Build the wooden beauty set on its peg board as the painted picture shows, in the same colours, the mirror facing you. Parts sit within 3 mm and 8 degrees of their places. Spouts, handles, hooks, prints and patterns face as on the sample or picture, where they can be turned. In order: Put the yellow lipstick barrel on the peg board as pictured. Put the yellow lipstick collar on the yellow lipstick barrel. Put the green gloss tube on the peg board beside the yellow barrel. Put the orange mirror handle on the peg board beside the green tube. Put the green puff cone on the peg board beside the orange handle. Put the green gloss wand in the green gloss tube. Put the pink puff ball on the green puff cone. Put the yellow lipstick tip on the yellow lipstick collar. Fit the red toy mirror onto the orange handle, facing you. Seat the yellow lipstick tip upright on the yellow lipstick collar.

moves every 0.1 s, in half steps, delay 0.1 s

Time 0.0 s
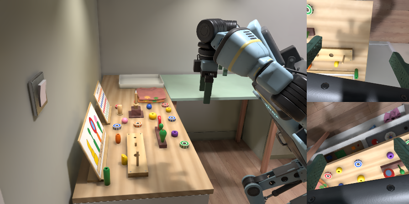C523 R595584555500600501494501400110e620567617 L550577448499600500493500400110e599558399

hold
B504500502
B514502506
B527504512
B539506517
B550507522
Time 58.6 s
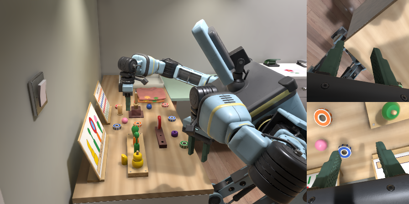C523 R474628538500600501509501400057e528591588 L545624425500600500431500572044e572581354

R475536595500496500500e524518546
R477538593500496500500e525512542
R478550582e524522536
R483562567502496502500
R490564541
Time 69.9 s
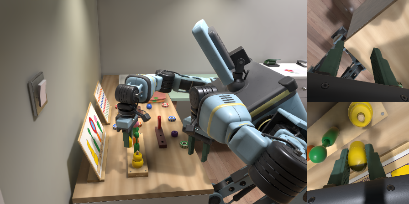C523 R483636464500600500464500407025e518590531 L545624425500600500431500572044e572581354

R507494496500534500500
R507492496500536500500
R509492494500536500500
R509494494500536500500
R509494494500536500500
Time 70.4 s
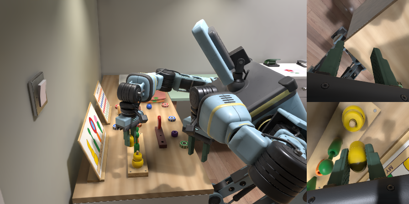C523 R485634463500600500437500422025e519589531 L545624425500600500431500572044e572581354

R509494494500536500500
R509494494500534500500
R509494496500534500500
R511494496500536500500
R511494494500536500500
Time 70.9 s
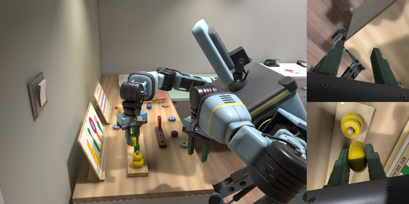C523 R488633461500600501413500451025e519587530 L545624425500600500431500572044e572581354

R511494494500536500500
R511494494500536500500
R511496494500536500500
R511496494500536500500
R511494494500536500500e503488495
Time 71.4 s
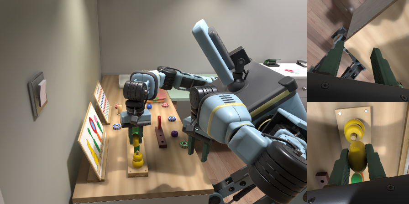C523 R491631459500600501402500480025e520586529 L545624425500600500431500572044e572581354

R511494494500534500500e504488497
R511496494500528500500e504490497
R507498494500522500500
R504498497500514500500
hold
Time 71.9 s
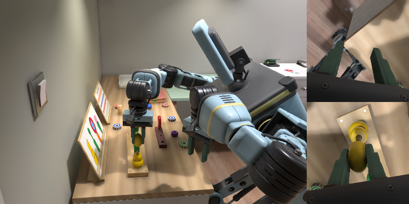C523 R493630458500600501400500505025e521583529 L545624425500600500431500572044e572581354

hold
hold
R498516500500494500500
R496532499500490500500
R496532499
R500526500
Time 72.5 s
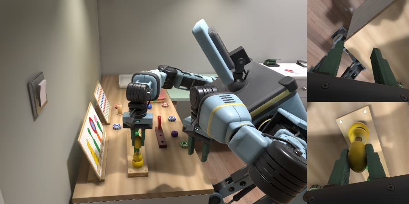C523 R492635458500600501400500501025e520586529 L545624425500600500431500572044e572581354

R502520500
R500514500
R500514500
R500518500
R500522500
